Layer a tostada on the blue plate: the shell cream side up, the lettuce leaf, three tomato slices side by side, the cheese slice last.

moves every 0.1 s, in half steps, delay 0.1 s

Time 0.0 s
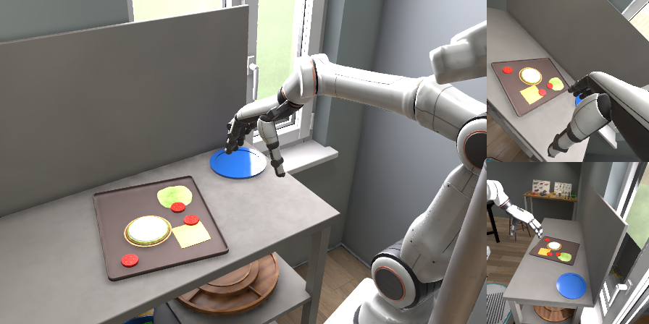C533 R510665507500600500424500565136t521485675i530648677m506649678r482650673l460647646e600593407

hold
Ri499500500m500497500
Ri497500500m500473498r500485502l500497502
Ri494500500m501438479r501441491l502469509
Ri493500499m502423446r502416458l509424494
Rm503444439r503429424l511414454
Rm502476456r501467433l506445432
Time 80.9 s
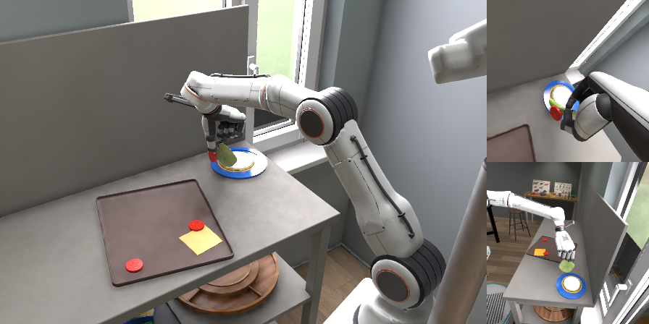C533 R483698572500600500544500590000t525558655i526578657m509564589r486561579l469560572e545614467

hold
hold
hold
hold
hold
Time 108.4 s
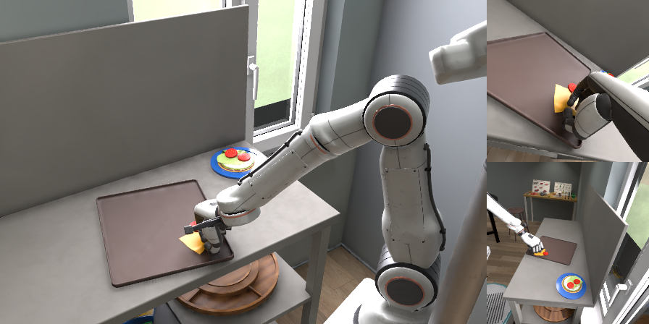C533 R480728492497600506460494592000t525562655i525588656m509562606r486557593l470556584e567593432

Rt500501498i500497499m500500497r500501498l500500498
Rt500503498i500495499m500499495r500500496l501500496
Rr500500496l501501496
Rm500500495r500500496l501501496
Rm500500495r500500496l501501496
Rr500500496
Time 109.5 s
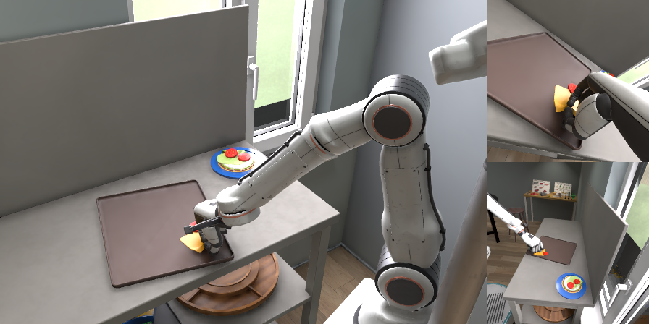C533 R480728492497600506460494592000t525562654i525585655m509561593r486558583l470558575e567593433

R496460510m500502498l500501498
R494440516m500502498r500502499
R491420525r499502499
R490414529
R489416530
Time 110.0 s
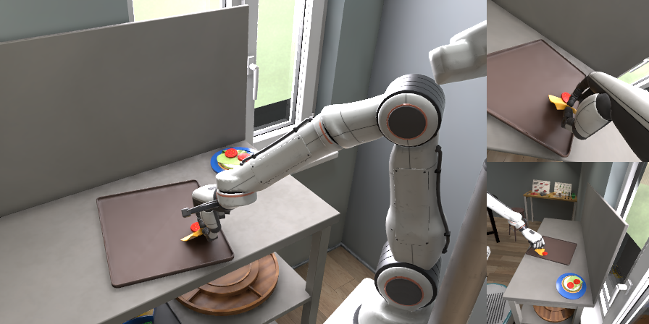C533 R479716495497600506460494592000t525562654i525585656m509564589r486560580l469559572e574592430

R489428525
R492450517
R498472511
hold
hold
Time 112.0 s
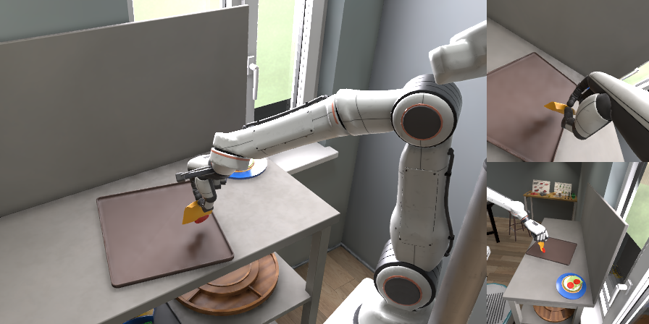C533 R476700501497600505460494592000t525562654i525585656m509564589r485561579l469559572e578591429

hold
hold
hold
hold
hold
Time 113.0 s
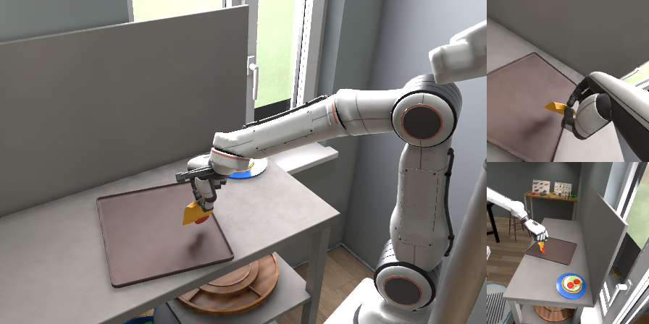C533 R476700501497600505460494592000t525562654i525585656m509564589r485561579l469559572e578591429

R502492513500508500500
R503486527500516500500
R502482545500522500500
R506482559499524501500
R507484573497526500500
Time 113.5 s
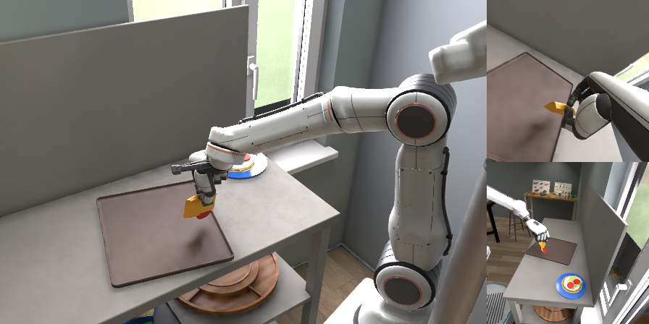C533 R476697507498600505470494595000t525562654i525585656m509564589r485561579l469559572e576591430

R507488582499528499500
R506494583500530500500
R506496586500532500500
R508498587500532500500
R506500586501532499500
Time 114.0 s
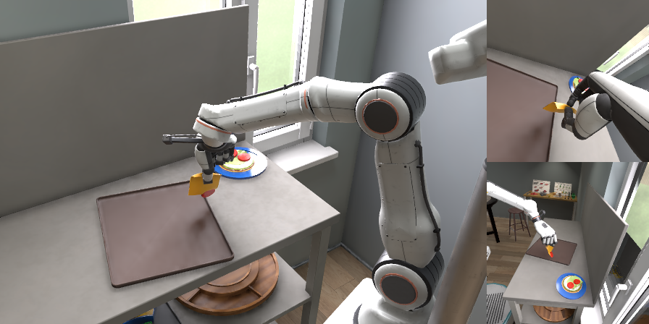C533 R478695528499600503497497600000t524562654i525585656m509564589r485561579l469559572e565595440

R507500585501532499500
R507498585500532500500
R507498585501532501500
R507500585501532501500t501503498
R507502585500530500500
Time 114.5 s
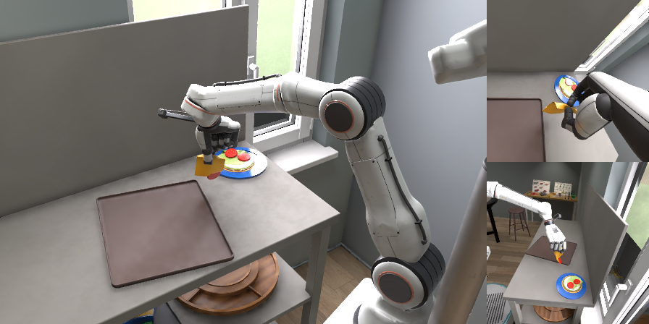C533 R479695552500600501527499596000t524562654i525585656m509564589r485561579l469559572e552603454

R507502582501528499500
R507502573501526499500
R503502562500524500500
R505502548500522500500
R505502531501518501500
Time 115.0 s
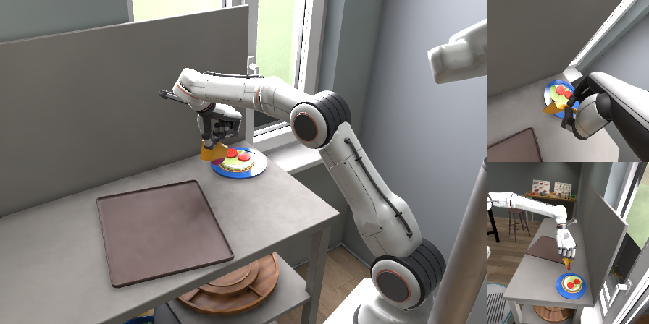C533 R480696573500600500551500586000t524562654i525585656m509564589r485561579l469559572e541619470

R502500513503510500500
hold
R500498500500500500500
R501498499
hold
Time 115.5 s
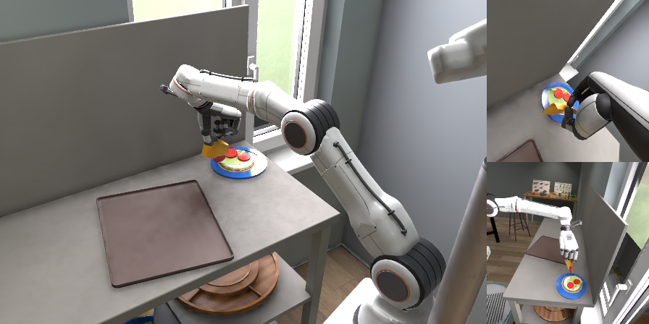C533 R481697577500600500559500581000t524562654i525585656m509564589r485561579l469559572e538625474

hold
hold
hold
hold
hold
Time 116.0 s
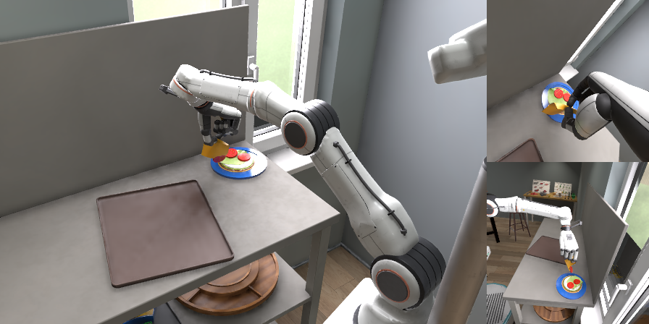C533 R481697577500600500559500581000t524562654i525585656m509564589r485561579l469559572e538625474

hold
R510512498
R517524499
R523524507
R526514518
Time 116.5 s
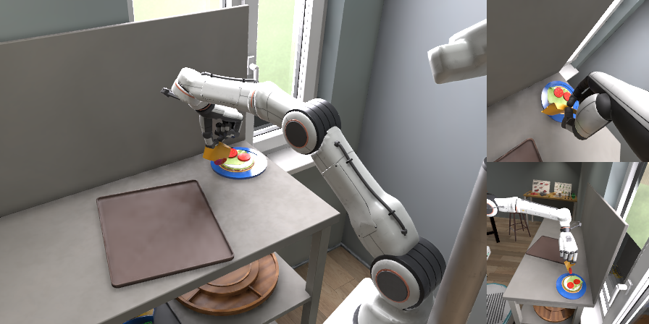C533 R482700577500600500559500581000t524562654i525585656m509564589r485561579l469559572e539624474

R528508528
R527502533
R527500533
R527502533
R527506533
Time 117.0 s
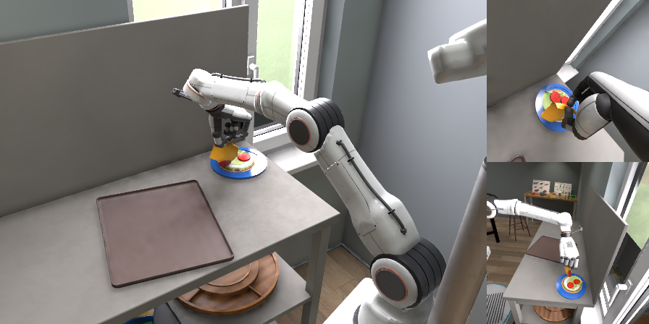C533 R489702585500600500559500581000t524562654i525585656m509564589r485561579l469559572e542625477

R527506533
R524508530
R523514529
R520518526
R521520524
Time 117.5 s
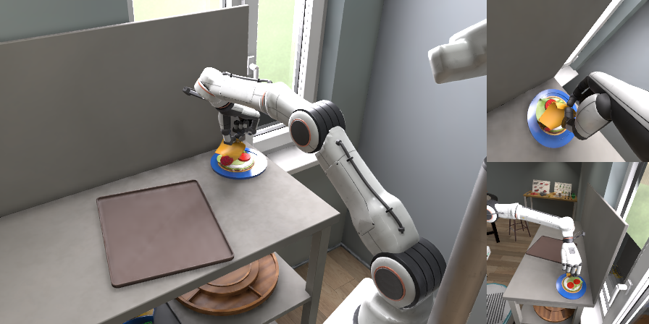C533 R496705593500600500559500581000t524562654i525585656m509564589r485561579l469559572e543629482

R521522522
R518522519
R517526518
R517532518
R515530516
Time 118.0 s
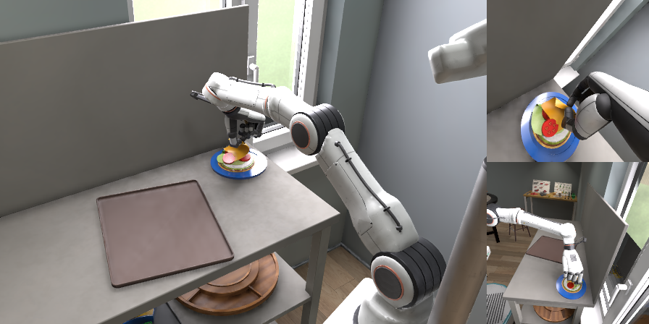C533 R501712600500600500559500581000t524562654i525585656m509564589r485561579l469559572e544633486

R513526512
R510520509
R509516508
hold
R503502500
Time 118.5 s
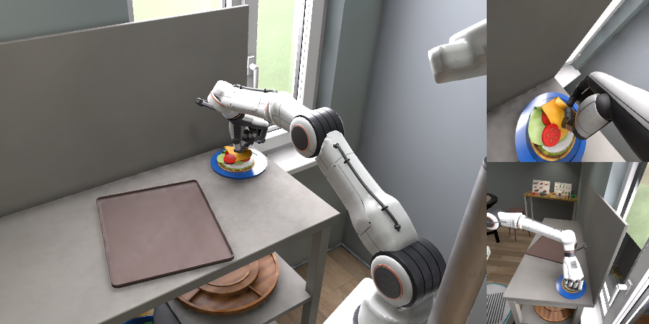C533 R504719604500600500559500581000t524562653i525585656m509564589r485561579l469559572e545636489

hold
hold
R498486493
R492472488
R488458481
R484452475
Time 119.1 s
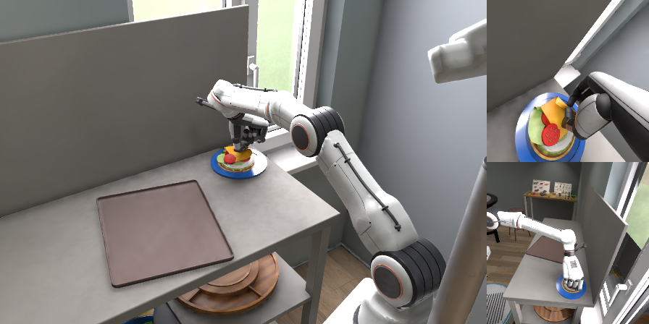C533 R503717603500600500559500581000t524562653i525585656m509564589r485561579l469559572e545635488

R481452470
R480458466
R478464462
R476466457
R475472456
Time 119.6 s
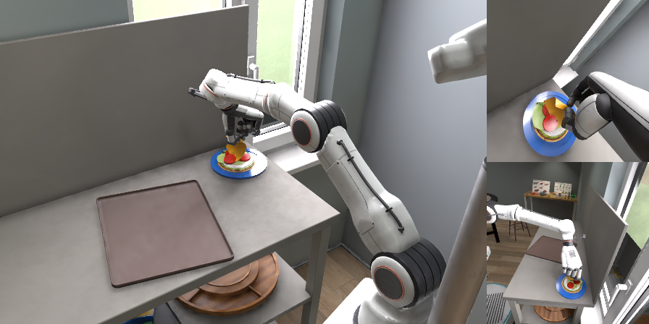C533 R498706595500600501559500581000t524562653i525585656m509564589r485561579l469559572e544628482

R473478455
R473484452
R475484450
R475484450
R475484453
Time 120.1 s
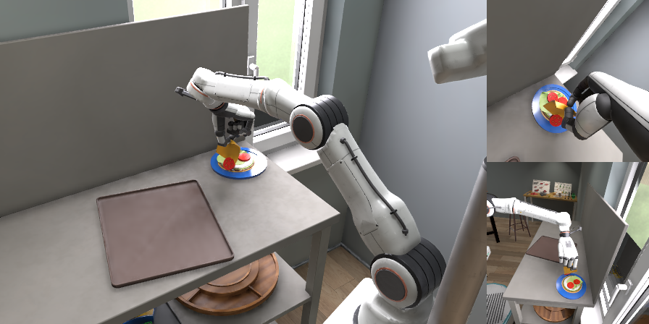C533 R490700583500600501559499581000t524562653i525585656m509564589r485561579l469559572e543622475

R480486463
R487490472
R495494485
hold
hold
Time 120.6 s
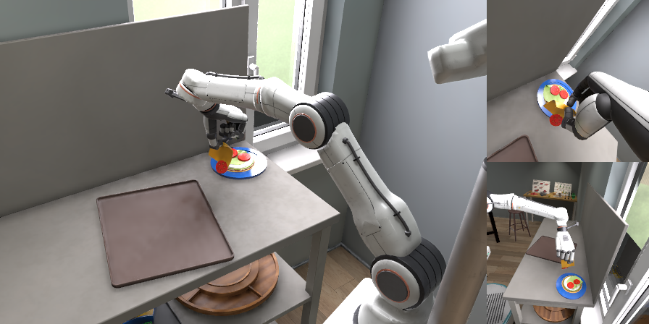C533 R485698574500600501559500581000t524562653i525585656m509564589r485561579l469559572e542619471

hold
R501498499
hold
hold
hold
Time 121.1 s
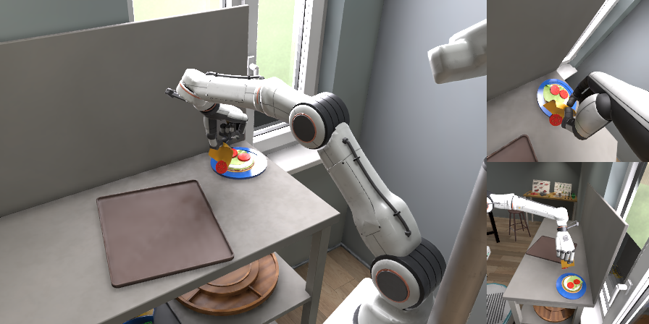C533 R485698574500600500559500581000t524562653i525585656m509564589r485561579l469559572e542619471

hold
hold
hold
hold
hold
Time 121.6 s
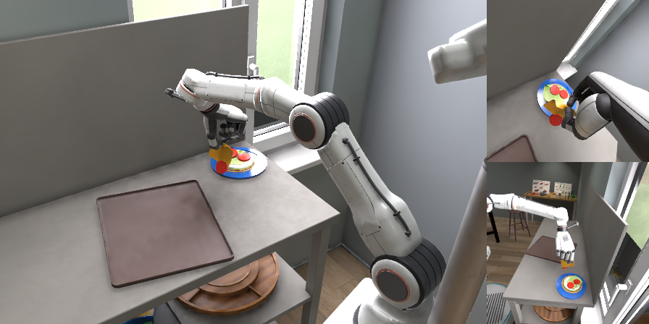C533 R485698574500600500559500581000t524562653i525585656m509564589r485561579l469559572e542619471

hold
R505498510
R508498521
R511498529
R512498532
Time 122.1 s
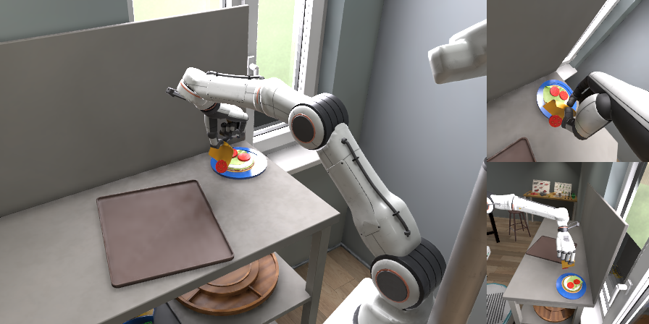C533 R486698576500600500559500581000t524562653i525585656m509564589r485561579l469559572e542620472

R512500532
R513500533
R513500533
R512500532
R510510522
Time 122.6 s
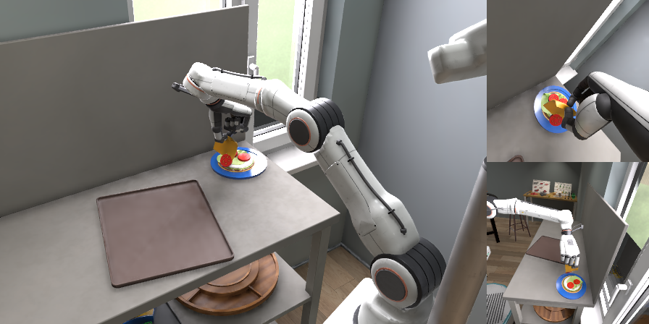C533 R489698585500600500559500581000t524562653i525585656m509564589r485561579l469559572e541626478

R509518516
R512520516
R518518519
R520518520
R518518519
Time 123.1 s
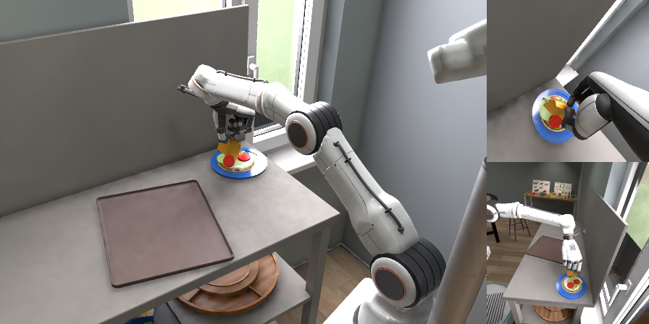C533 R492703591500600500559500581000t524562653i525585656m509564589r485561579l469559572e542629481

R517518518
R517518518
R517520518
R517520518
R515520513
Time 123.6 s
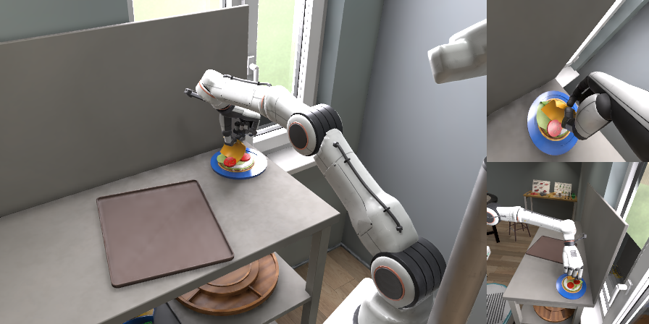C533 R496708597500600500559500581000t524562653i525585656m509564589r485561579l469559572e543632485

R510514509
R507506504
hold
hold
hold
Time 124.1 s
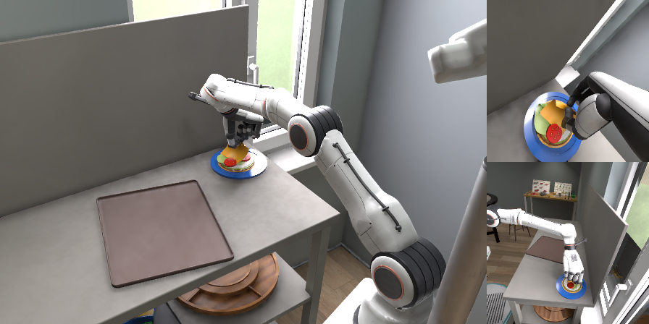C533 R499712600500600500559500581000t524562653i525585656m509564589r485561579l469559572e543634486

hold
hold
hold
R500498497
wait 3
R507504504
R512512508
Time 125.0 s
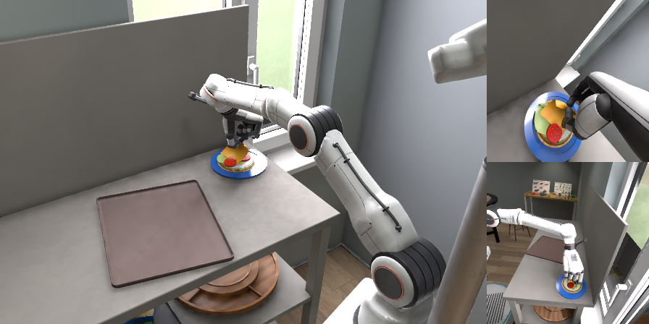C533 R499712599500600500559500581000t524562653i525585656m509564589r485561579l469559572e543634486

R516518512
R518518513
R518516513
R513514512
R512512511
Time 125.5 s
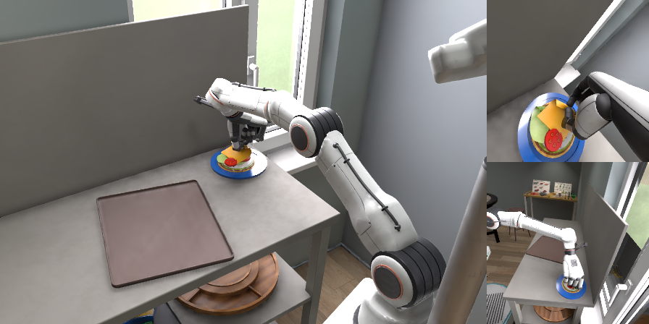C533 R503717603500600500559500581000t524562653i525585656m509564589r485561579l469559572e544636488

R510508509
R509506505
R507504504
R504502501
hold
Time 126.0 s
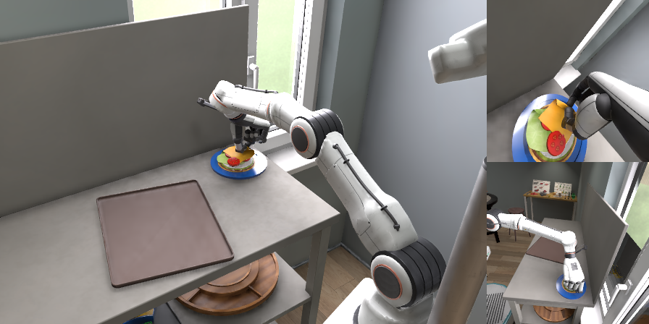C533 R505720606500600500559500581000t524562653i525585656m509564589r485561579l469559572e545638490

hold
hold
R498500493
R495502490
R494500486
R494500486
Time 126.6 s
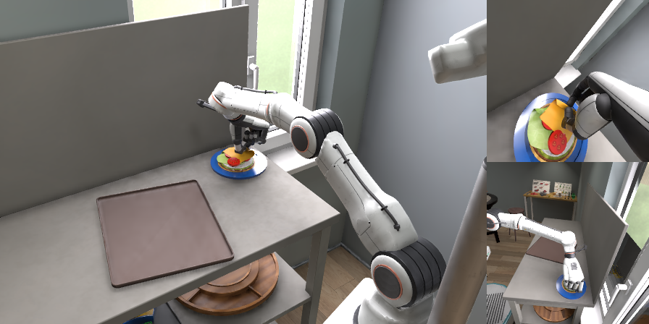C533 R504720604500600500559500581000t524562653i525585656m509564589r485561579l469559572e545637490

R494498486
R495500488
R497498492
hold
hold
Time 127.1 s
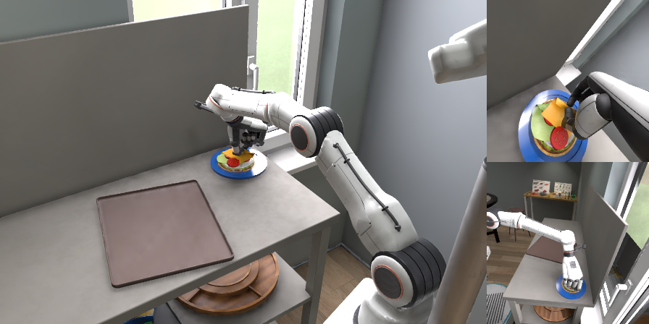C533 R502720602500600500559500581000t524562653i525585656m509564589r485561579l469559572e544635488

hold
R503498500t501503499
Rt501497500i500499500m500499504r500499502l501499502
R504496501t500487501i499504500m500499508r500499506l501497508
R504496501t500480502i499507501m500497512r501495510l501498508
R503496503t500482501i499508501m500498511r500497511l501498509
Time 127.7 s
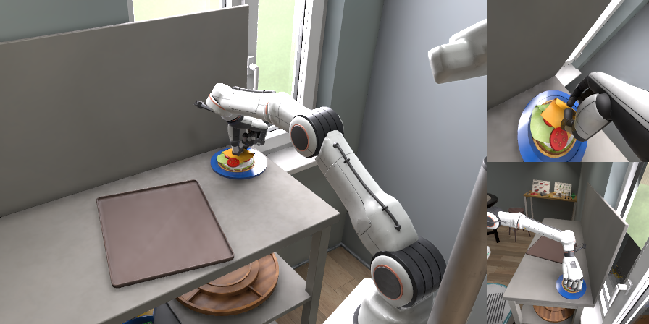C533 R503720602500600500559500581000t524555654i525587656m509563595r486559584l469557577e544635488

R503496503t500490501i499504501m500498506r500499507l501499506
Rt500496500i500501500m500500503r500500503
Rm500501502r500500502
Rr500500501
Rm500501502
hold
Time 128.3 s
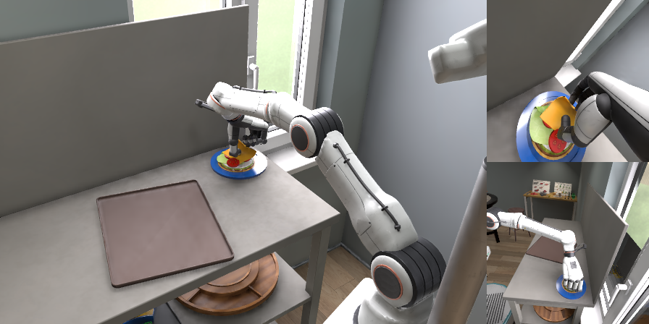C533 R503720603500600500559500581016t524540655i524593656m509561605r486557594l470556584e545636489

R507492507t499495500i499506500
R517482518t498489504i498511504
R520460520t496486513i497515515
R515438516t497485518i498512519
R513420501t500485516i499517515
R517418478t502485508i500513506
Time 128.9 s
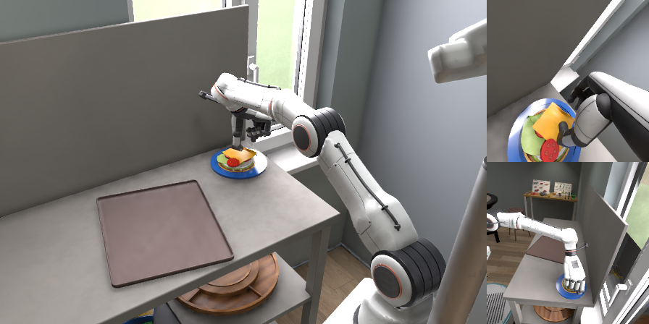C533 R506712607500600500559500581039t521525668i521609671m509562606r486557594l470556584e546637490

R524426452t501482503i500518502
R530442430t503485501i500513501
R534452415
R535456407t499496500i500502500
R535458407
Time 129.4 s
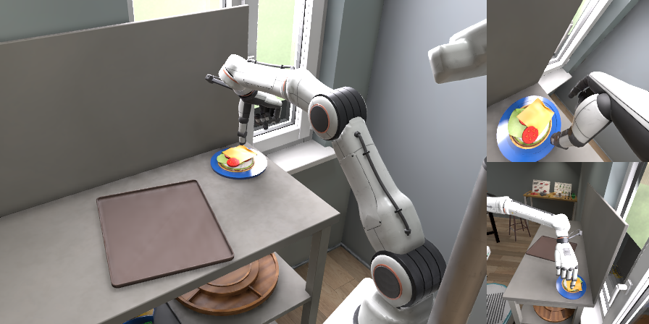C533 R513694594499600501559500581074t524502677i521632678m509562606r486557594l470556584e554616477

R535462410
R530468428
R521478449
R511488470
hold
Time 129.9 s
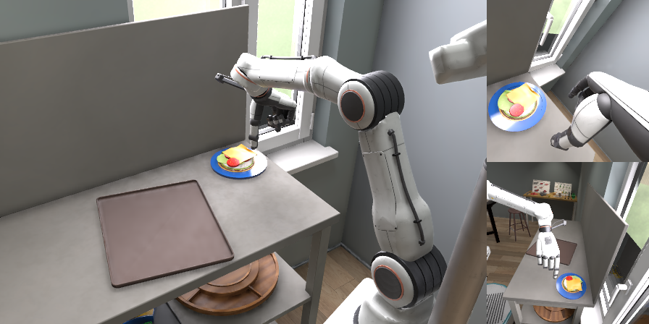C533 R521685573499600502559499581075t522501677i521632678m509562606r486557594l470556584e564601459

hold
hold
hold
hold
hold
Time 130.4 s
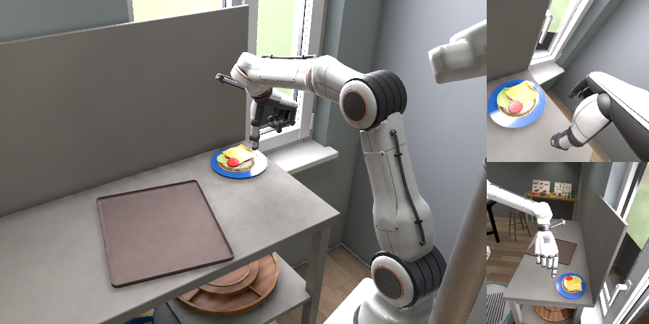C533 R521685572500600500559500581075t522501677i521632678m509562606r486557594l470556584e564601458

hold
hold
hold
hold
hold
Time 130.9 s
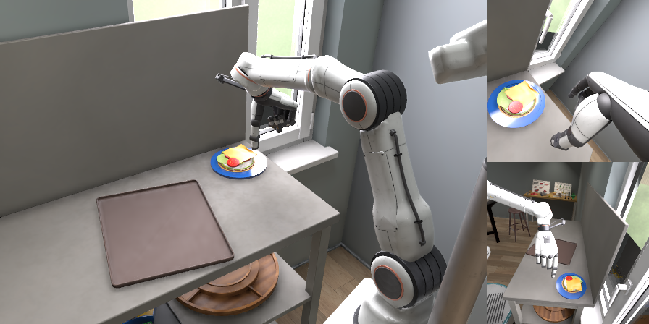C533 R521685572500600500559500581075t522501677i521632678m509562606r486557594l470556584e564601458

hold
hold
hold
hold
hold
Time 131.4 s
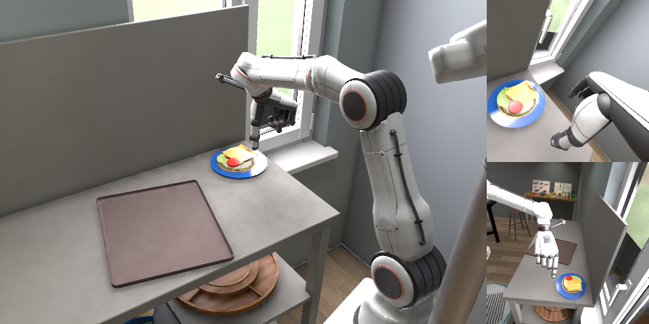C533 R521685572500600500559500581075t522501677i521632678m509562606r486557594l470556584e564601458

done
